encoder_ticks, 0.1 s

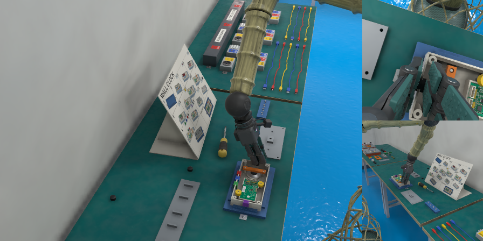R joints 97 28 42 112 -72 -52 68, 511 -102 62, -40 1 -92, 3 100 0, 13. Torso joints 827. Base. Camera 480 1161 1105, 20 -79 -58, -97 -25 0
3156,2369,2532,3319,1231,1453,2817,13,827,0,0,2048

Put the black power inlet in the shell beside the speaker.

3152,2367,2530,3316,1230,1456,2815,23,827,0,0,2048
